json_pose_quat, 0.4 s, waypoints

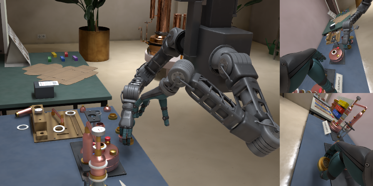R 362 -38 67, 0 -1 -100, 50 87 0, 47, tips 15 16 124, 24 77 125, 6 78 125, -10 43 56. L 390 299 332, 0 0 -100, -58 82 0, 96, tips 15 12 123, 21 -106 124, 4 -106 125, -13 -107 122. Base. Camera 839 1359 851, -33 -88 -35, -94 33 5
{"right": {"position": [0.362, -0.038, 0.067], "rotation": [0.001, 0.257, 0.966, -0.002], "gripper": 0.047, "thumb": [0.015, 0.016, 0.124], "index": [0.024, 0.077, 0.125], "middle": [0.006, 0.078, 0.125], "ring": [-0.010, 0.043, 0.056]}, "left": {"position": [0.390, 0.299, 0.332], "rotation": [0.001, 0.303, -0.953, 0.002], "gripper": 0.096, "thumb": [0.015, 0.012, 0.123], "index": [0.021, -0.106, 0.124], "middle": [0.004, -0.106, 0.125], "ring": [-0.013, -0.107, 0.122]}, "base": [0.000, 0.000, 0.000]}

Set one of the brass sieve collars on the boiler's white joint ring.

{"right": {"position": [0.444, 0.009, 0.145], "gripper": 0.032, "thumb": [0.016, 0.032, 0.121], "index": [0.023, 0.069, 0.124], "middle": [0.006, 0.068, 0.123]}}
